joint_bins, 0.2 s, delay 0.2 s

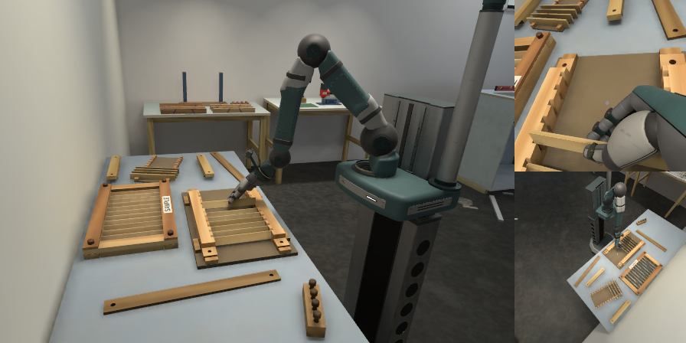R joints 36 36 137 -32 93, 459 -250 56, 78 18 -60, -19 -85 -50, 2, tips 16 37 124, 21 53 126, 4 55 125. Torso joints 681. Base. Camera 874 774 617, -42 -83 -37, -90 43 5

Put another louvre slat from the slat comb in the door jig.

126 133 128 124 130 0 128 128 128 128 128 128 128 128 128 128 128 128 128
